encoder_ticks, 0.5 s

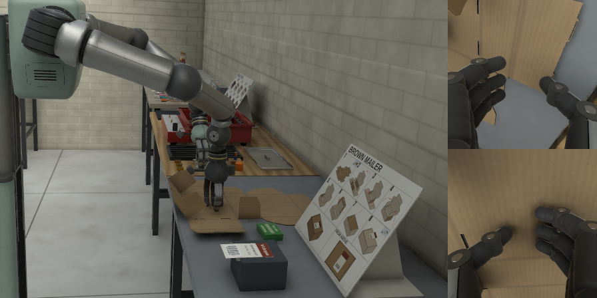R joints 73 8 -104 66 -68 -9 58, 544 -30 818, 1 0 -100, -1 100 0, 26, tips 0 -21 142, 23 23 144, 0 23 144, -23 23 144. L joints 80 53 -112 87 -41 16 44, 544 257 871, 7 -46 -89, -13 88 -46, 40, tips 0 30 145, 23 -28 146, 0 -28 146, -23 -28 147. Torso joints 828. Base. Camera 252 -1653 1415, 18 95 -24, 98 -17 5
2878,2138,869,2795,1273,1942,2703,26,0,-21,142,23,23,144,0,23,144,-23,23,144,2962,2653,775,3034,1576,2233,2547,40,0,30,145,23,-28,146,0,-28,146,-23,-28,147,828,0,0,2048

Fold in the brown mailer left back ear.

2862,2128,854,2772,1282,1938,2695,39,0,-29,145,23,28,147,0,28,146,-23,28,147,2951,2642,771,2983,1580,2258,2521,40,0,30,145,23,-28,146,0,-28,146,-23,-28,147,827,0,0,2048
